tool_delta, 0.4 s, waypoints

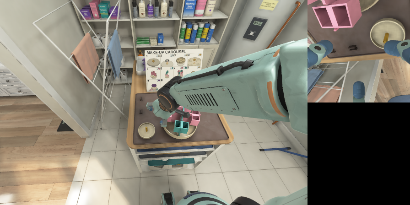R 30 474 336, -11 92 39, -77 17 -61, 75, tips 0 -46 147, 39 23 146, -39 23 147. Base. Camera 1533, 0 76 64, 100 0 0

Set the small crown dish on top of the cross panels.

R484546549488520480525t500490500i509506500m490506500
